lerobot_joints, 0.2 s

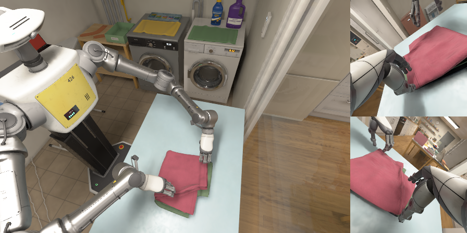R joints 60 55 -73 111 -146 60 -110, 589 -135 132, 7 2 -100, 97 22 7, 104, tips 9 -10 133, 25 111 135, 7 113 135, -11 113 132. L joints 49 33 -46 71 87 -55 -47, 726 117 85, 4 -13 -99, -28 95 -14, 41, tips 14 -22 134, 25 -79 135, 7 -79 135, -11 -80 131. Torso joints 805. Base. Camera 768 -300 986, -26 55 -80, 92 38 -4
{"right_j1.pos": 60.1, "right_j2.pos": 54.5, "right_j3.pos": -73.5, "right_j4.pos": 111.1, "right_j5.pos": -145.9, "right_j6.pos": 60.5, "right_j7.pos": -109.7, "right_grip.pos": 100, "right_thumb_x.pos": 8.8, "right_thumb_y.pos": -10.0, "right_thumb_z.pos": 132.9, "right_index_x.pos": 25.0, "right_index_y.pos": 110.9, "right_index_z.pos": 135.4, "right_middle_x.pos": 6.7, "right_middle_y.pos": 113.1, "right_middle_z.pos": 135.5, "right_ring_x.pos": -11.4, "right_ring_y.pos": 113.2, "right_ring_z.pos": 131.6, "left_j1.pos": 49.2, "left_j2.pos": 32.8, "left_j3.pos": -45.9, "left_j4.pos": 71.4, "left_j5.pos": 87.3, "left_j6.pos": -55.5, "left_j7.pos": -46.5, "left_grip.pos": 39, "left_thumb_x.pos": 13.9, "left_thumb_y.pos": -22.1, "left_thumb_z.pos": 134.0, "left_index_x.pos": 24.8, "left_index_y.pos": -79.2, "left_index_z.pos": 135.0, "left_middle_x.pos": 6.6, "left_middle_y.pos": -79.0, "left_middle_z.pos": 135.4, "left_ring_x.pos": -11.4, "left_ring_y.pos": -79.9, "left_ring_z.pos": 131.4, "t1.pos": 804.6, "forward.pos": 0.0, "left.pos": 0.0, "turn_left.pos": 0.0}

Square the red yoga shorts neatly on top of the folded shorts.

{"right_j1.pos": 60.1, "right_j2.pos": 54.5, "right_j3.pos": -73.5, "right_j4.pos": 111.2, "right_j5.pos": -145.9, "right_j6.pos": 60.5, "right_j7.pos": -109.6, "right_grip.pos": 100, "right_thumb_x.pos": 8.3, "right_thumb_y.pos": -9.6, "right_thumb_z.pos": 133.0, "right_index_x.pos": 25.0, "right_index_y.pos": 112.2, "right_index_z.pos": 135.2, "right_middle_x.pos": 6.7, "right_middle_y.pos": 113.1, "right_middle_z.pos": 135.5, "right_ring_x.pos": -11.4, "right_ring_y.pos": 113.4, "right_ring_z.pos": 131.6, "left_j1.pos": 50.3, "left_j2.pos": 31.8, "left_j3.pos": -45.4, "left_j4.pos": 67.9, "left_j5.pos": 89.5, "left_j6.pos": -57.3, "left_j7.pos": -51.1, "left_grip.pos": 40, "left_thumb_x.pos": 14.1, "left_thumb_y.pos": -21.8, "left_thumb_z.pos": 133.6, "left_index_x.pos": 24.8, "left_index_y.pos": -79.4, "left_index_z.pos": 135.0, "left_middle_x.pos": 6.6, "left_middle_y.pos": -79.0, "left_middle_z.pos": 136.1, "left_ring_x.pos": -11.4, "left_ring_y.pos": -79.4, "left_ring_z.pos": 131.4, "t1.pos": 804.6, "forward.pos": 0.1, "left.pos": 0.0, "turn_left.pos": 0.0}
